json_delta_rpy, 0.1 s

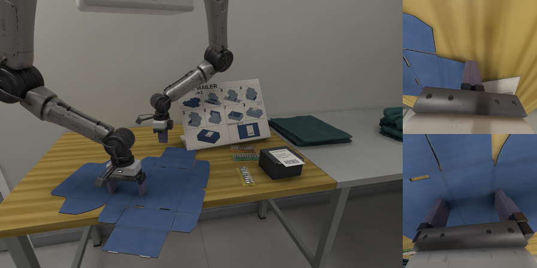R 87 -126 15, 0 0 -100, -65 -76 0, 94. L -141 100 50, 1 -1 -100, -76 65 -1, 0. Base. Camera 739 -235 480, -78 48 -40, 52 85 -1

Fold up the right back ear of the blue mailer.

{"right": {"position": {"x": -2.7, "y": 6.0, "z": 0.0}}}
